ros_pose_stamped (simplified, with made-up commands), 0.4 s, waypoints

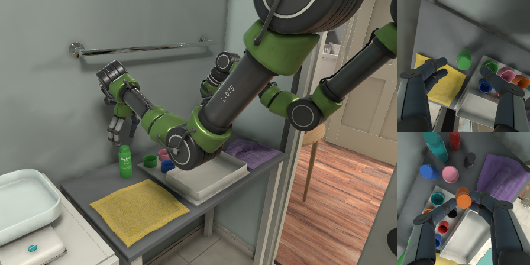R 668 -117 168, 7 -22 -97, -69 -72 12, 20, tips 0 -20 145, 12 19 147, -12 16 147. L 664 276 153, 8 10 -99, 47 -88 -5, 60, tips 0 39 146, 12 -38 146, -12 -38 146. Base. Camera -176 597 581, 72 -55 -41, -59 -81 5
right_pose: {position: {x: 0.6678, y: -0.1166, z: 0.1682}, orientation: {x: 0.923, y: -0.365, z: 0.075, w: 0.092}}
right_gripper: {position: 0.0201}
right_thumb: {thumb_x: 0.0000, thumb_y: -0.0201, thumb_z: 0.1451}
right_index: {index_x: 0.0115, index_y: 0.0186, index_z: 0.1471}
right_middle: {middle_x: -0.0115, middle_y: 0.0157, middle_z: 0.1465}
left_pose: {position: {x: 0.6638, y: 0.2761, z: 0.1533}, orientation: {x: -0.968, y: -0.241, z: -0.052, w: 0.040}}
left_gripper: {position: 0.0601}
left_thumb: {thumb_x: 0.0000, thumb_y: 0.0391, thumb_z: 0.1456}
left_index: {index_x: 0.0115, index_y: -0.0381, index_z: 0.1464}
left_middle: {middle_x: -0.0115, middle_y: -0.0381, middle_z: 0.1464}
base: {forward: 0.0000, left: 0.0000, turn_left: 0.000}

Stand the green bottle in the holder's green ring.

right_pose: {position: {x: 0.7005, y: 0.0302, z: 0.1732}, orientation: {x: 0.926, y: -0.359, z: 0.090, w: 0.077}}
right_gripper: {position: 0.0056}
right_thumb: {thumb_x: 0.0000, thumb_y: -0.0111, thumb_z: 0.1423}
right_index: {index_x: 0.0115, index_y: 0.0098, index_z: 0.1443}
right_middle: {middle_x: -0.0115, middle_y: 0.0092, middle_z: 0.1446}
left_pose: {position: {x: 0.6635, y: 0.2764, z: 0.1531}, orientation: {x: -0.968, y: -0.241, z: -0.052, w: 0.040}}
left_gripper: {position: 0.0602}
left_thumb: {thumb_x: 0.0000, thumb_y: 0.0396, thumb_z: 0.1451}
left_index: {index_x: 0.0115, index_y: -0.0386, index_z: 0.1465}
left_middle: {middle_x: -0.0115, middle_y: -0.0386, middle_z: 0.1465}
